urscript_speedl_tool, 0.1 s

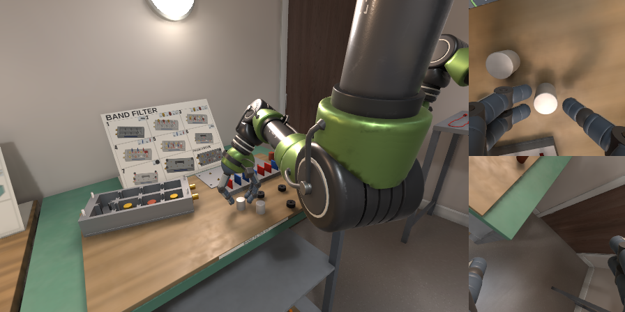R 419 218 650, -20 74 65, 20 -62 76, 126, tips 0 -75 146, 12 74 147, -12 74 147. L -5 357 547, 0 100 0, -96 0 -27, 33, tips 0 25 145, 12 -24 147, -12 -25 146. Base. Camera 404, -2 38 92, 100 6 0

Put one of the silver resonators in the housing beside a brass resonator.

speedl(in_tool([0.000, 0.000, 0.000, 0.00, 0.00, 0.00]), a=5) # right
rq_move(0) # right
set_thumb([0.000, 0.000, 0.000]) # right
set_index([0.000, 0.000, 0.000]) # right
set_middle([0.000, 0.000, 0.000]) # right
speedl(in_tool([0.000, 0.002, 0.004, 0.00, 0.00, 0.00]), a=5) # left
rq_move(206) # left
set_thumb([0.000, 0.000, 0.000]) # left
set_index([0.000, 0.000, 0.000]) # left
set_middle([0.000, 0.000, 0.000]) # left
set_base([0.000, 0.000, 0.00])
